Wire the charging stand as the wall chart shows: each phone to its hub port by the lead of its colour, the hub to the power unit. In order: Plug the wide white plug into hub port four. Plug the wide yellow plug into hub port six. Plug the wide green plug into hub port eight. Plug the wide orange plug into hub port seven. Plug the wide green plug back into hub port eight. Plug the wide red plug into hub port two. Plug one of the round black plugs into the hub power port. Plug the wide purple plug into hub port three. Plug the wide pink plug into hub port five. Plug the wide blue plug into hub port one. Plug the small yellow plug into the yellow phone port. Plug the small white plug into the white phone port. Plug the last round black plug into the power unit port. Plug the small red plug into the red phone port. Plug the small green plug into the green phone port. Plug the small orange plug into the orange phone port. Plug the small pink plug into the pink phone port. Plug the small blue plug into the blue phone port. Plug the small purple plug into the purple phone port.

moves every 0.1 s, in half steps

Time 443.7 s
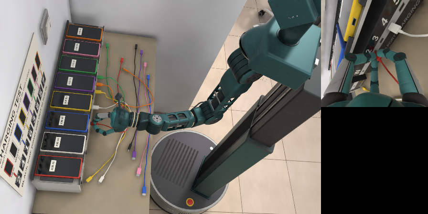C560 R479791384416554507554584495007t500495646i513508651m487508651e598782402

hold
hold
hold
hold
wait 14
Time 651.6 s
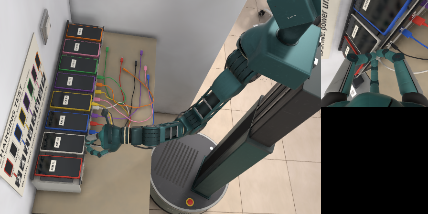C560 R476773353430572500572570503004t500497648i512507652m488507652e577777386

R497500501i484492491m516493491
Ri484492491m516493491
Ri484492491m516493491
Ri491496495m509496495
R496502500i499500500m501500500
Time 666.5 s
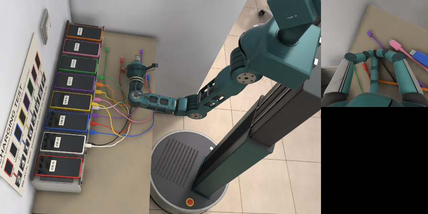C560 R518804472500554584500584446010t500488652i512507653m488507654e583780406

R501494503m503498499
R502488501i497498499
R500474500m504498498
R500462500i496498498m504497498
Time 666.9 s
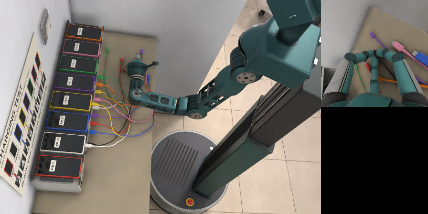C560 R518800473500554584500584446010t500488652i512507654m488507654e583780406

R500472500i495497498
Rm505497498
Rm505497497
Ri495497497
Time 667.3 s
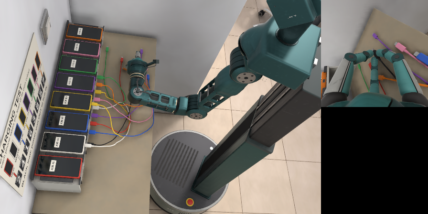C560 R518797473500554584500584446010t500488652i512507654m488507653e583780406

Ri494497497m506497497
Rm506497497
hold
Rt500501500m505497497
Rt500504500i497498499m503499499
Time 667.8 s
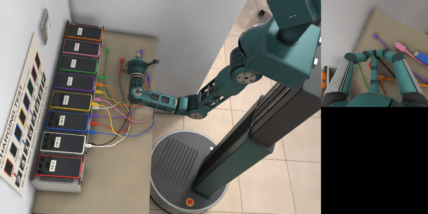C560 R518797473500554584500584446009t500489652i512507653m488507653e583780406

R500498500i498499499m502499499
R500496500t500505500
Rt500505500m502499499
R500498500t500502499i493496497m506496497
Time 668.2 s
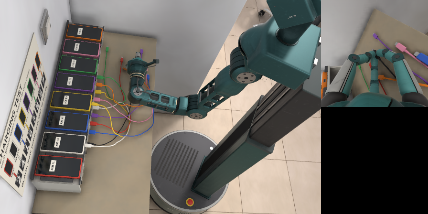C560 R518797473500554584500584446006t500495652i512507654m488507653e583780406

R500496500t500503497i489494494m511494494
Rt500504496i487493493m512493493
R500498500
R500498500t500502499
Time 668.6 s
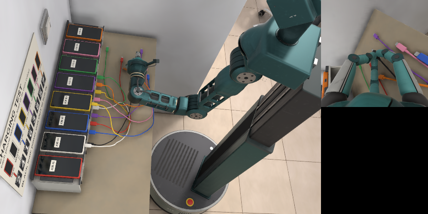C560 R518796473500554584500584446003t500497649i511506653m489507653e583780406

R500496500
hold
hold
hold
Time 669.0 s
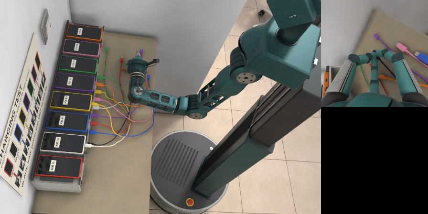C560 R518796473500554584500584446003t500497650i511506653m489507653e583780406

R521490490502502501500
R542478475503502499500
R561468461503502499500
R570466450503504499500
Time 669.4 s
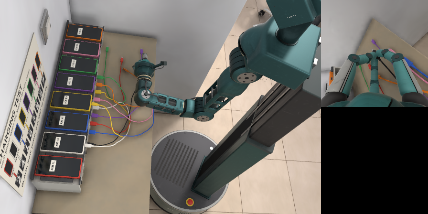C560 R528791467501553585499585447003t500497650i511506653m489507653e591781404

R570468440503502499500
R562470430502498497500
R548474422502492497500
R538476415499488497500
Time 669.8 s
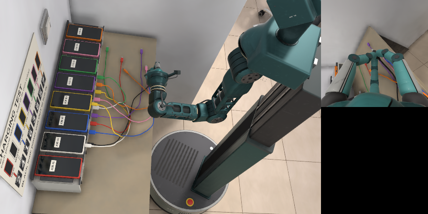C560 R540785451498551586502586449003t500497650i511506653m489507653e604782404

R530478410497484498500
R520482406497480498500
R514486404497476498500
R508486403497472498500
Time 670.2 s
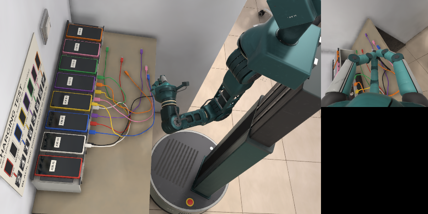C560 R544781431485553583512585448003t500497650i511506653m489507653e609782407

R501488403496470500500
R493492403496468500500
R488494404496466500500
R482496405496466500500
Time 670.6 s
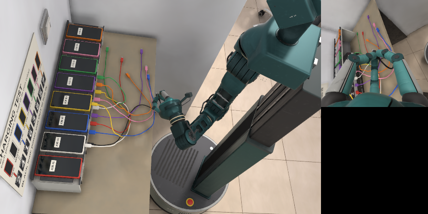C560 R542779411466555576524583450003t500497650i511506653m489507653e606782407

R478496405496466500500
R475498403497466498500
R475498403498466499500
R477498407499468502500
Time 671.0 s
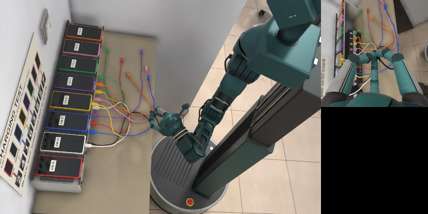C560 R537778390449556565536583457003t500497650i511506653m489507653e601782401

R482498422499474502500
R487498439497478501500
R492500464
hold
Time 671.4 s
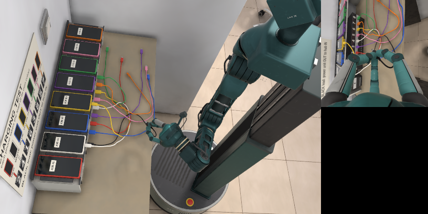C560 R534778379441556558541583461003t500497650i511506653m489507653e600782397

hold
hold
hold
hold
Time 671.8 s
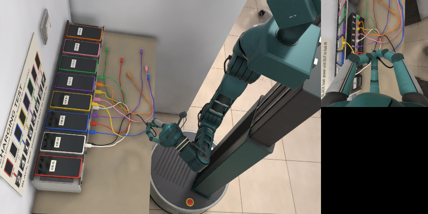C560 R534778379441557557541582460003t500497650i511506653m489507653e599782396

hold
hold
hold
hold
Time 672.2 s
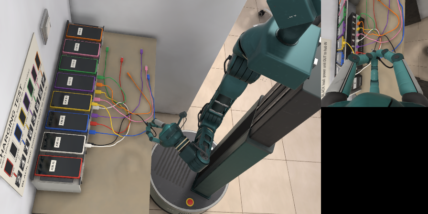C560 R534778379441557557541582460003t500497650i511506653m489507653e599782396

hold
R487502480501490498500
R473504457501480498500
R465508437500474500500
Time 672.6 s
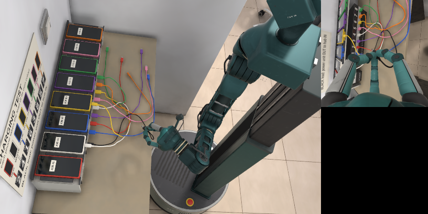C560 R530779373436557552545582465003t500497650i511506653m489507653e599782395

R458510428499472502500
R456508424500470500500
R458508425500470500500
R458510425499470502500
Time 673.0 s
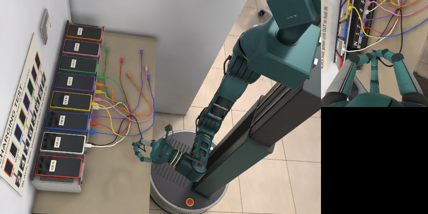C560 R521781356426556538551583475003t500497650i511506653m489507653e597781390

R457510427499470502500
R454508428499468502500
R450510430499468502500
R442512439497470501500
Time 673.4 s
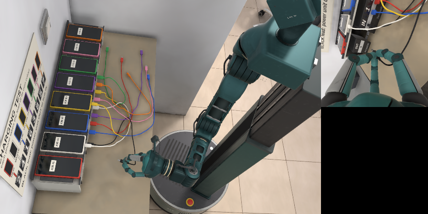C560 R510783340419556521554583487003t500497650i511506653m489507653e594780385

R434514451497472501500
R425518466498474499500
R422524481500478500500
R427526496500484500500
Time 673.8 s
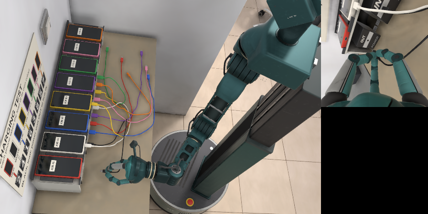C560 R494787333418556507556583496003t500497649i511506653m489507653e589779383

R437526505501488498500
R451522506501492498500
R462516504
R477508502
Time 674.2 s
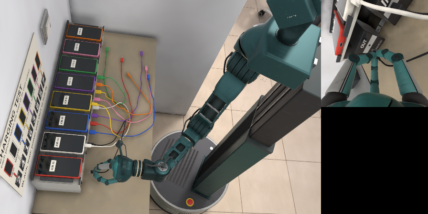C560 R484792334418557503557582499003t500497649i511506653m489507653e585778382

R492502502
hold
hold
hold
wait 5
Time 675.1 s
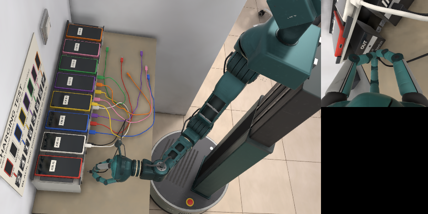C560 R484792334418557503557582499003t500497649i511506653m489507653e584778382

hold
R494500501499502502500
R490502501
R488502500497502501500
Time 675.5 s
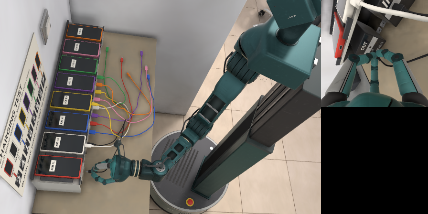C560 R483792334417556504556583498003t500497649i511506653m489507653e584777382

R488500500
R490498501
R493500500
R494500501
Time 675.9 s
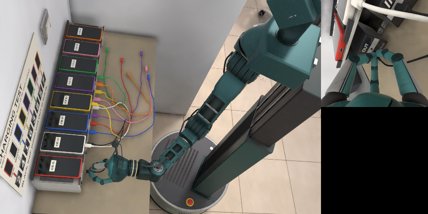C560 R481792334417556503556583497003t500497649i511506653m489507653e582777381

R494500501
R493500500
R493500500
R493498500
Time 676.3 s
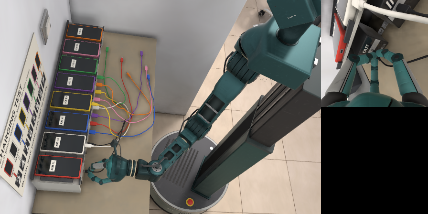C560 R480792334417556503556583497002t500498649i511506653m489507653e582777381

R493500500
hold
hold
hold
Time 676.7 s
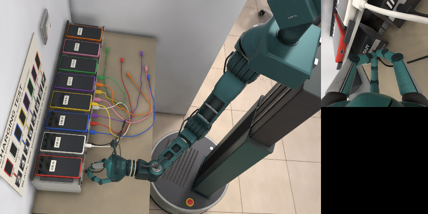C560 R480792334417556503556583497002t500498649i511506653m489507653e581776380

Rt500503498i485492491m514492492
R494500501t500504498i485491491m515491492
R493500500m515491491
R493500500
R490500501
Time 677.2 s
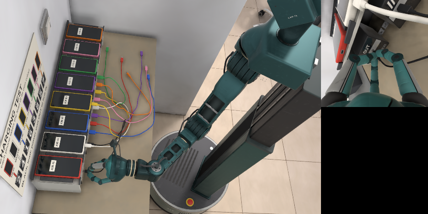C560 R479792334417556503556583497001t500499649i511506653m489506653e581776380

R490502501
R488502500
R487502501
R487502501i484492491
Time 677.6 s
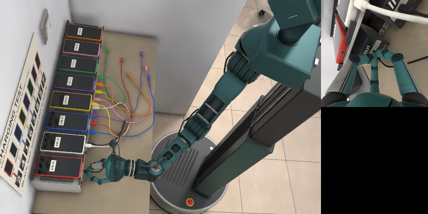C560 R479791334418556503556583497001t500499649i511506653m489506652e581776380

R486504500
Rt500502499i484492491
R487502501i484492491
Rt500501499i484492491
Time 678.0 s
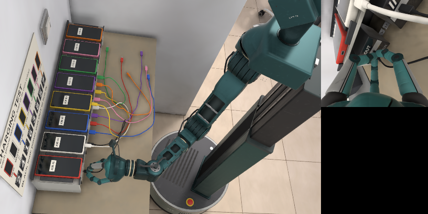C560 R478791334418556503556583497001t500499649i511506653m489506652e580776380

Ri484492491m516492491
Ri484492491m516492491
R487504501i484492491m516492491
R486506500i484492491m516492491
R484506502i484492491m516492491
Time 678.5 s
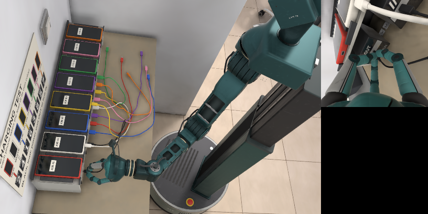C560 R478792334418557503556582497001t500499648i511506652m489506652e580776380

R482504503i484492491m516492491
R480504501i484492491m516492491
R483504501i484492491m516492491
R486504500i484492491m516493492
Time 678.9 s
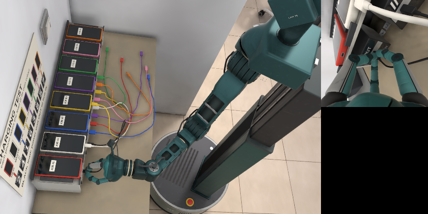C560 R477792334418557503556582497001t500499648i511506652m489506652e580776380

Ri484492491m516493491
Ri484493491m516493491
Ri484493491m516493491
Ri487494494m512495494
R488504500t500500501i495498498m504498498
R490504501t500499500i500500501m499500500
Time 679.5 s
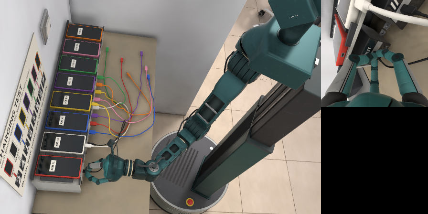C560 R477792334417556503556583497002t500500648i511507653m488507652e580776379

R493504500t500498500i501501500
R497504501t500497500i501501500m499501500
R502504501t500497500i502501499m498501499
R504502500t500495501i503502500m497502500
